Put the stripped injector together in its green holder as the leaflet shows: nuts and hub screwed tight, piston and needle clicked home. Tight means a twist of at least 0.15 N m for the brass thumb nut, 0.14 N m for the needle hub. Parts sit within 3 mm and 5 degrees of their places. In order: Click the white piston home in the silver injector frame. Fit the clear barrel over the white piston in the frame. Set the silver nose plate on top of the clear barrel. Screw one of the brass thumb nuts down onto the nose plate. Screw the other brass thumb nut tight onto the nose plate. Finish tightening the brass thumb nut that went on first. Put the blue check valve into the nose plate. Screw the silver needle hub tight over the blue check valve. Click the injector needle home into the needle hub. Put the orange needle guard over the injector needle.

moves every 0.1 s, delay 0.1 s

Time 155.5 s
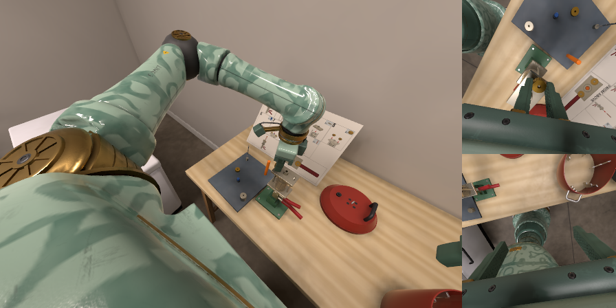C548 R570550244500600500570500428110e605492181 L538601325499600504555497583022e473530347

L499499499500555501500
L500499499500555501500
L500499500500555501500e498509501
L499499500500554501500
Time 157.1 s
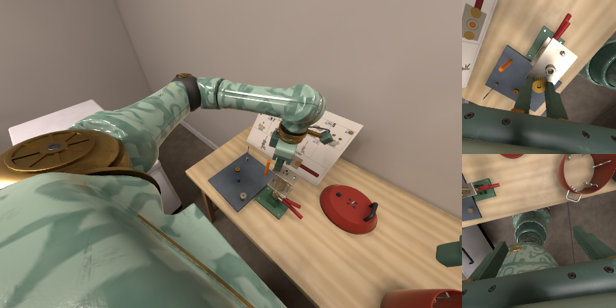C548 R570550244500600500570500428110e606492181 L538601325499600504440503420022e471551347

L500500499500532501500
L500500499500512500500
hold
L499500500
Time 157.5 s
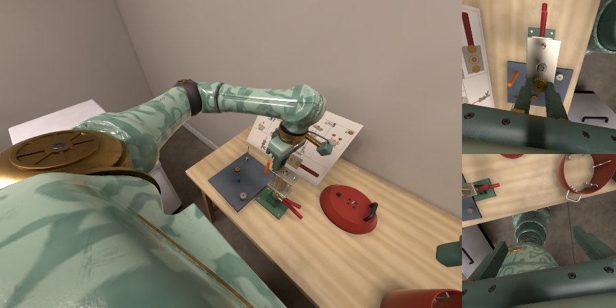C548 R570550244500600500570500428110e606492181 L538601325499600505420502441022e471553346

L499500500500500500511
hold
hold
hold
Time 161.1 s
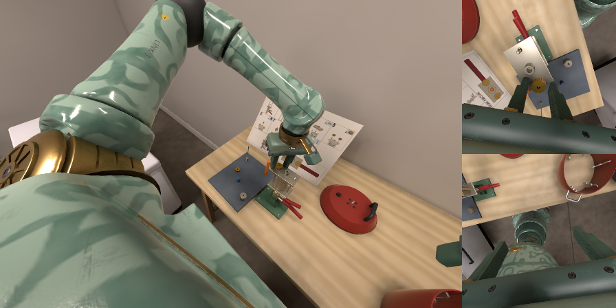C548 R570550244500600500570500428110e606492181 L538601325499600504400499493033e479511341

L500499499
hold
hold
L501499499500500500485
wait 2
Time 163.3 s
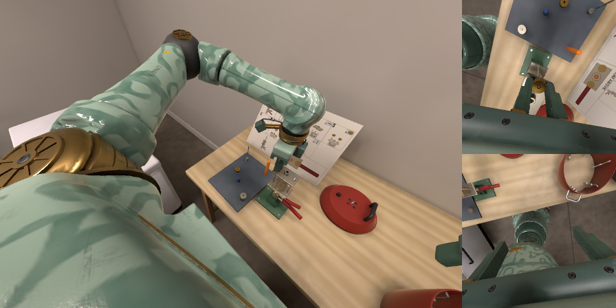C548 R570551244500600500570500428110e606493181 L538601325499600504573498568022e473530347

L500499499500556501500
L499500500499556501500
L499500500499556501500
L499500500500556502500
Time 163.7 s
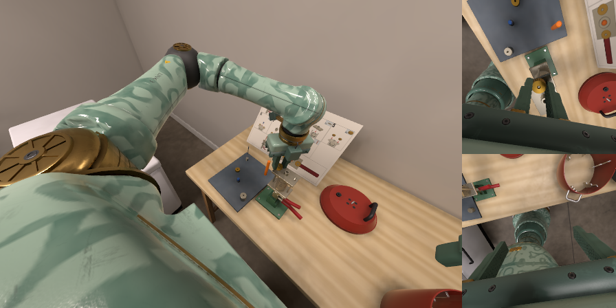C548 R570551244500600500570500428110e606493181 L538601325499600504600501494022e472536348

L499500499500556501500e500508500
L499500500500556501500
L499500500500556501500
L499500500500556501500
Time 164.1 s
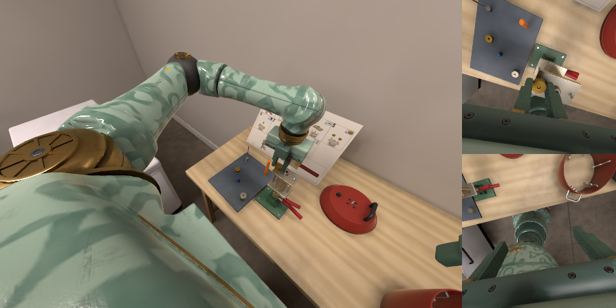C548 R570550244500600500570500428110e606493181 L538601325499600504564504423022e472541348

L499500500500556501500
L499500500500556501500
L499500500500556501500
L500500500499556502500
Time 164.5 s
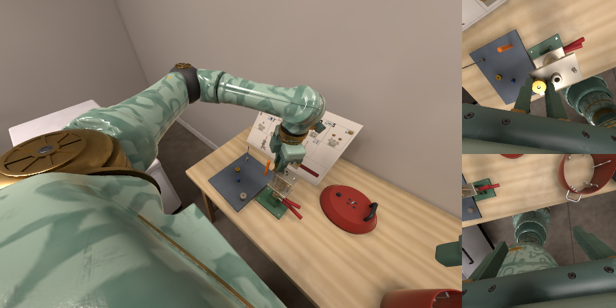C548 R570550244500600500570500428110e606493181 L538601325500600504487504401022e471546347

L500500500499556502500
L499500499500552501500
L499499499500533500500
hold
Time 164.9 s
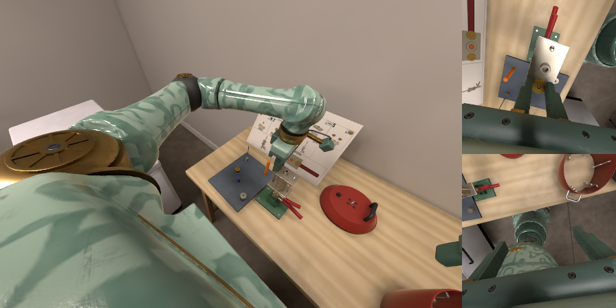C548 R570550244500600500570500428110e606493181 L538601324499600505422502437022e471551347

L500500500499502501500
hold
L499499499500500500500
hold
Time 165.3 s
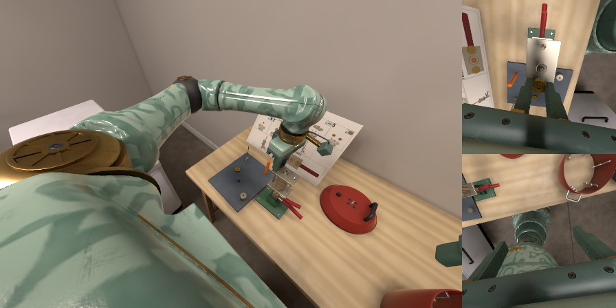C548 R570550244500600500570500428110e606493181 L538601325499600504419501441022e472551347

hold
L500499500500500500511
hold
hold
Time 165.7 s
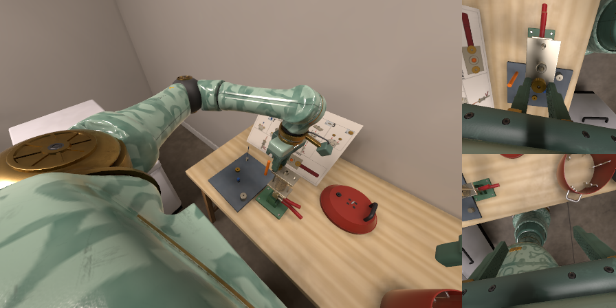C548 R570550244500600500570500428110e606493181 L538601325499600504419502441033e471551347

hold
hold
hold
L498494501500496500500
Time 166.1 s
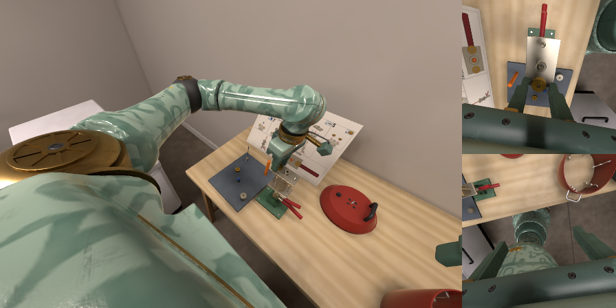C548 R570550244500600500570500428110e606493181 L538601325499600504419502441033e472551347

L495490504500489500500
L491494509500477501500
L487503513499465501503
L484510516499456501500
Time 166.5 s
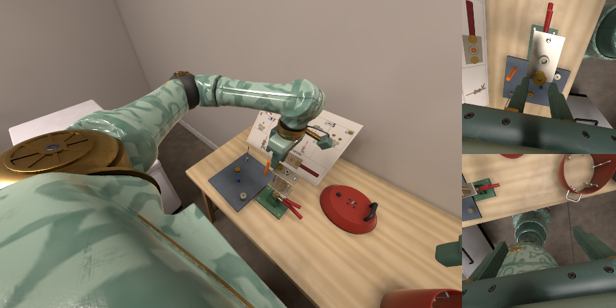C548 R570550244500600500570500428110e606493181 L536599327498600504436502423033e468548348

L483513518499452500500
L483514519500450500500
L483515518500450501500
L482515518500451501500
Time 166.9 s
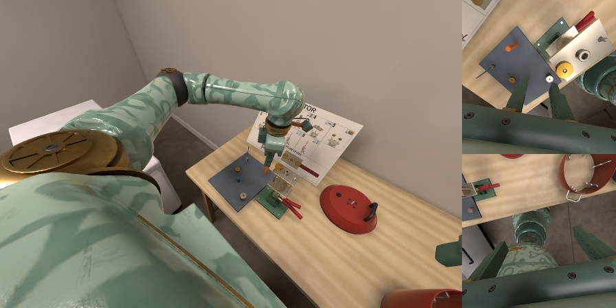C548 R570550244500600500570500428110e606493181 L529604335497600501500501400036e459547348

L482515518500451500500
L483515519500450500500
L483515519500450500503
L483515519500451501500
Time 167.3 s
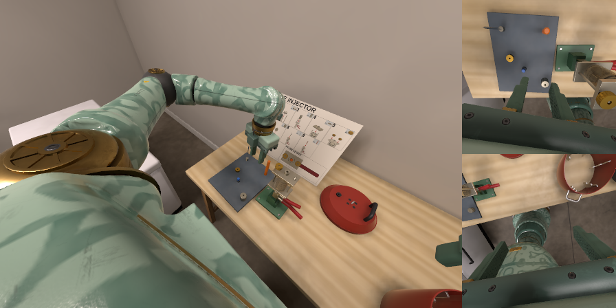C548 R570550244500600500570500428110e606493181 L521611343498600499567501426036e450548348

L483515519500451501500
L483516518501451501500
L483518518501451500500
L483522518501452500500
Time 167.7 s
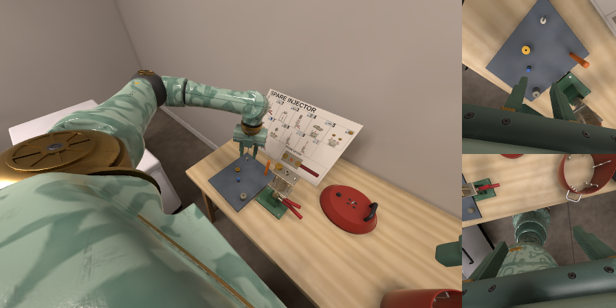C548 R570550244500600500570500428110e606493181 L514618350499600499599501488039e444549347

L484527518500455501500
L489534513500467501500e499507499
L493539508501479500500
L497536503501490500500
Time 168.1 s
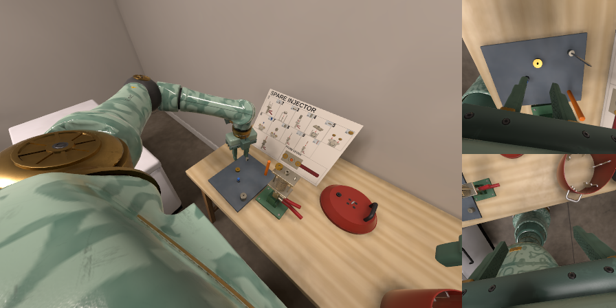C548 R570550244500600500570500428110e606493181 L508631357499600499590501544039e442552346

L499527500
L500515499
hold
hold
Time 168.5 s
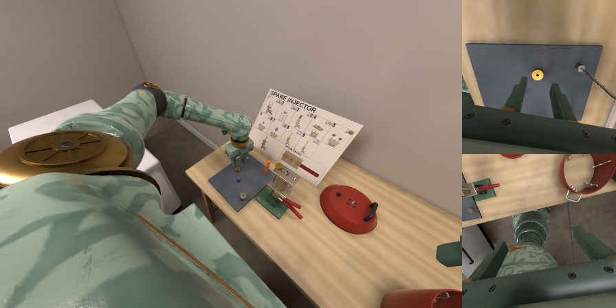C548 R570550244500600500570500428110e606492181 L508641357499600500588501548039e444555346

L499499500
L499501500500499500500
L498512499
L497523499500499499500
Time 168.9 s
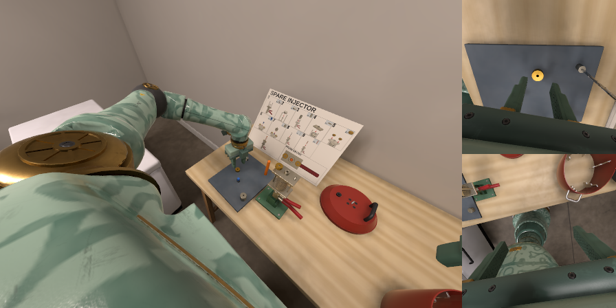C548 R570550244500600500570500428110e606492181 L507642357500600500587501549039e444556346

L498526499
L499522499
L500512499
hold
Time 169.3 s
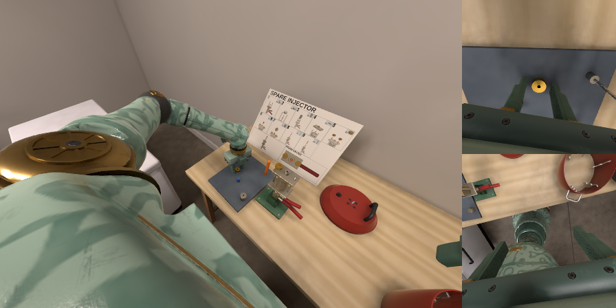C548 R570550244500600500570500428110e606492181 L507651357500600500587500549039e446561345

hold
L499500500501500500476
hold
L500500500500500500500
L500499500
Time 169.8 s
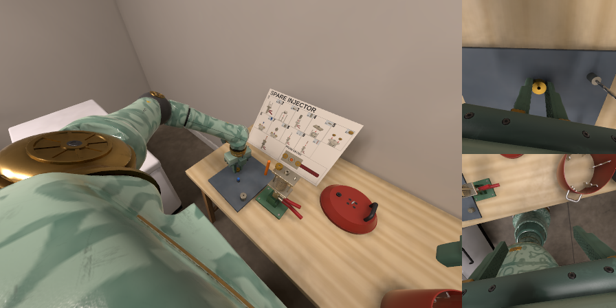C548 R570550244500600500570500428110e606492181 L507651357500600500587499549021e446561345

hold
L500499500500500500492
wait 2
L500485500
L500469500
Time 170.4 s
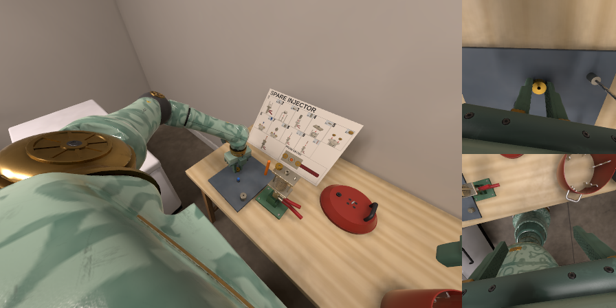C548 R570550244500600500570500428110e606492181 L507651357500600500587500549021e445560345

L499452500
L499442499
L499436499
L501436499499499501500
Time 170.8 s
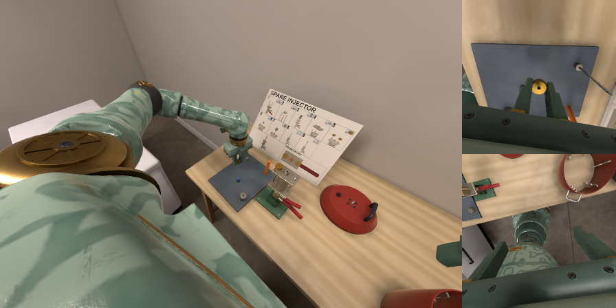C548 R570550244500600500570500428110e606492181 L507630357501600501587499550021e439550346

L506440494499489501500e497475502
L511446488499477501500e504477503
L517458481499465501500e512480504
L522470477498457501500e519483505
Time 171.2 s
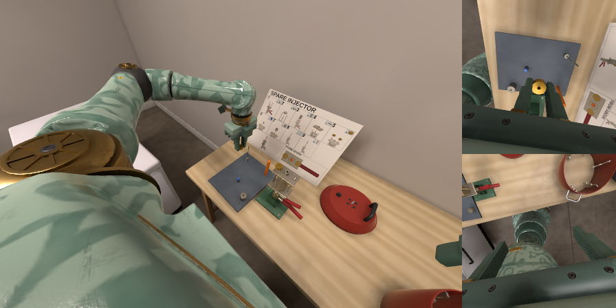C548 R570550244500600500570500428110e606493181 L510606354501600500573499568021e440541347

L524480476498453501500
L524486475499452501500
L524489475499451500500
L524489475499451500500
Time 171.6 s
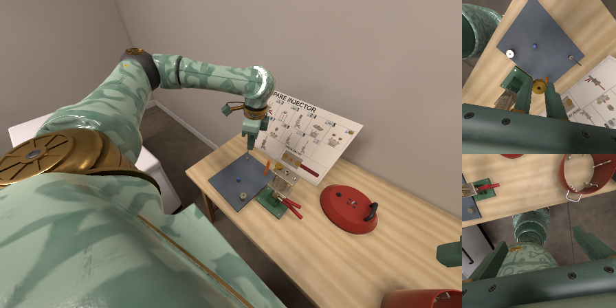C548 R570550244500600500570500428110e605492181 L520598344501600500513500599021e450535348

L523489476499452500500
L523489476499451500500
L524490476500451500500
L524489475500451501500
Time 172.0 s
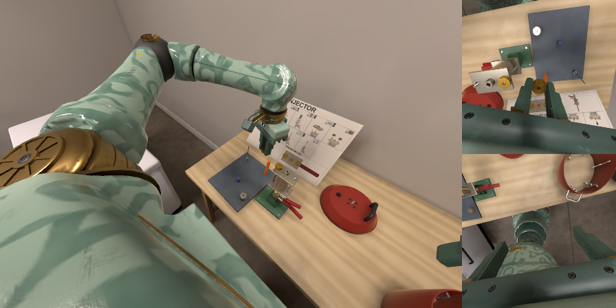C548 R570550244500600500570500428110e605492181 L530594334502600501445500584021e462527348

L523489475499451501500
L523489475500451500500
L523490476500452500500
L523491476500452500500
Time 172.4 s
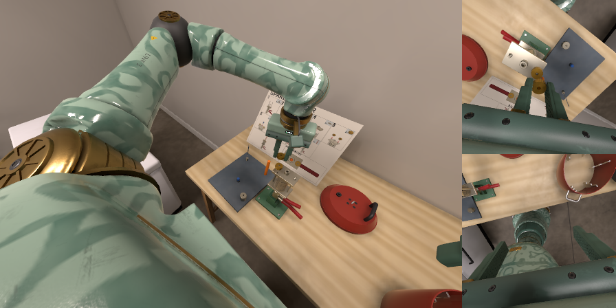C548 R570550244500600500570500428110e605492181 L540590324501600503404500528021e476517344

L520494478500456501500
L517497482500464501500
L511504488500476500500
L505510493500488499500
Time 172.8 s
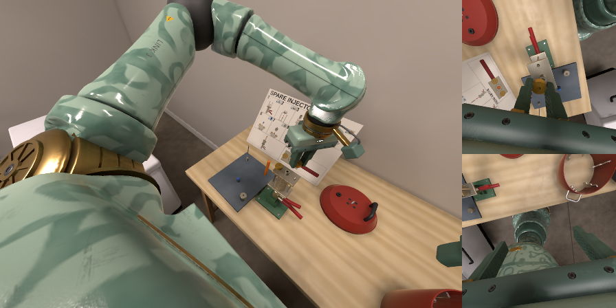C548 R570550244500600500570500428110e605492181 L548588316499600503405500470021e486510338

L501509498
L500504499500499500500
L500500500
hold
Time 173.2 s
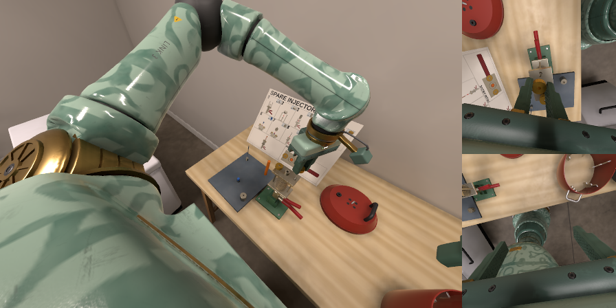C548 R570550244500600500570500428110e606492181 L549591315499600503407500464021e488511338

L499500500
L499506499
L498513497499500499500
L499514497
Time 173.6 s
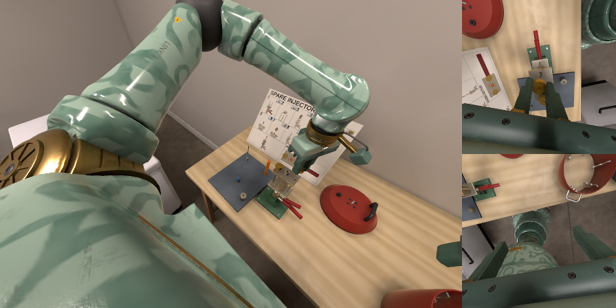C548 R570550244500600500570500428110e606492181 L549593315499600503407500464021e488513338

L499512499
L500507500
hold
hold
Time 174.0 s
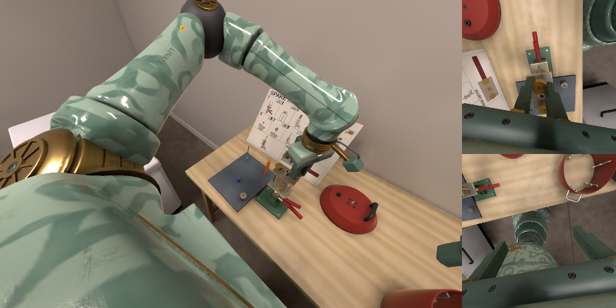C548 R570550244500600500570500428110e605492181 L549597314500600502407501464021e488515339

hold
L499500499
L499501499
L499502500
L500504500
L500505500
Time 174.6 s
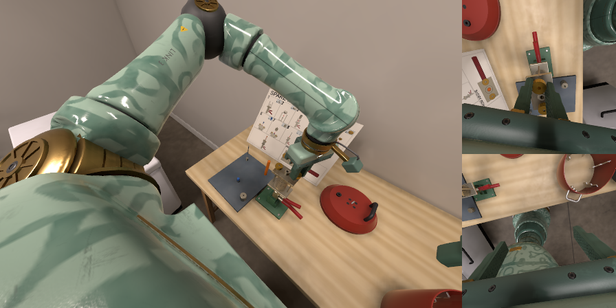C548 R570550244500600500570500428110e605492181 L549598314500600502407501464021e489515339

L500505500
L500504500
L500504500
L499505500
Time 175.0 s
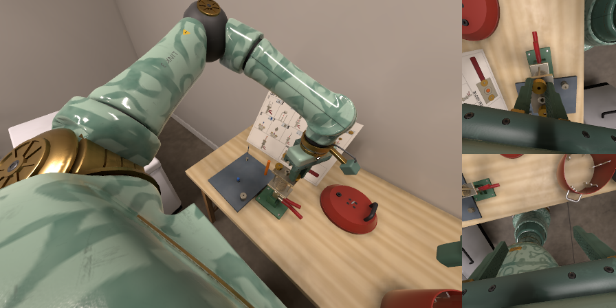C548 R570550244500600500570500428110e605492181 L549600314500600502407501464021e489517339

L499505500
L500500500
hold
hold
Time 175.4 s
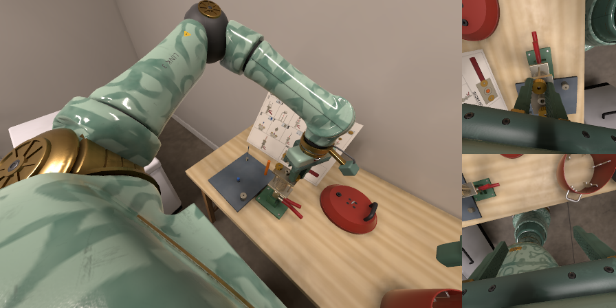C548 R570550244500600500570500428110e606492181 L549601314500600502407501464021e489517339

hold
L499500499
hold
hold
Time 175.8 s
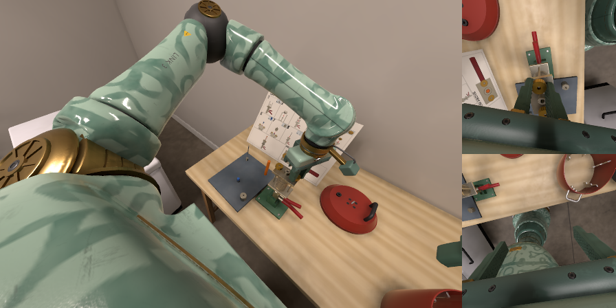C548 R570550244500600500570500428110e606492181 L549601314500600503407501464021e489517339

L499500500500522500506
L499500500500544500500
L499500500500554500500
L499500500501554500500
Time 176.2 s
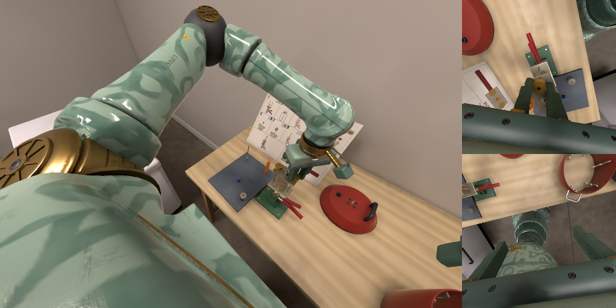C548 R570550244500600500570500428110e605492181 L549601314500600502400500504022e488521341

L499500500501554500500
L499500500501554500500
L499500501500554501500
L499500501500554501500
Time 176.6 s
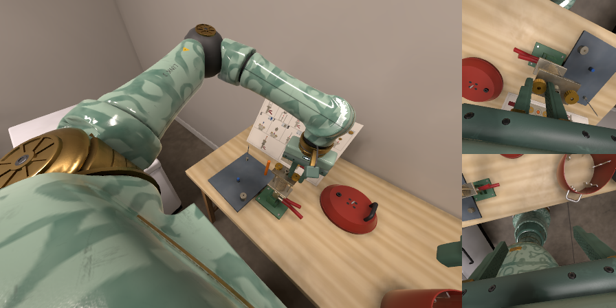C548 R570550244500600500570500428110e605492181 L549601314501600503433498574022e486528343

L499500500500554501500
L499500500501554500500
L499500501501554500500
L499500501501554500500
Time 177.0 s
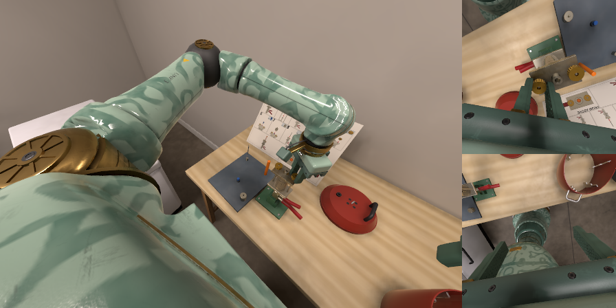C548 R570550244500600500570500428110e605492181 L549601314500600502505498600022e485534344

L499500501501555500500
L499501501501555500500
L500501501501554500500
L500501501501554500500
